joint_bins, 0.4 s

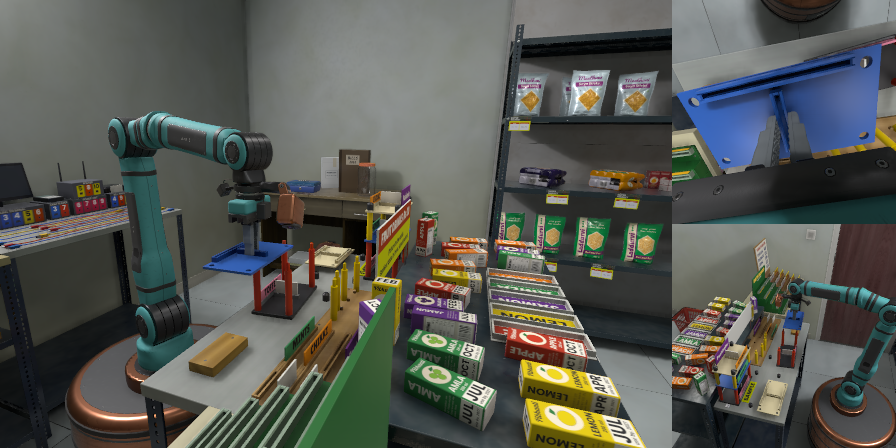R joints -17 -11 108 0 83 -21, 527 140 197, 0 -1 -100, -61 79 -1, 12. Base. Camera 1304 -169 458, -79 56 -24, 57 82 1

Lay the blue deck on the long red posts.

90 122 133 129 128 161 0 128 128 128
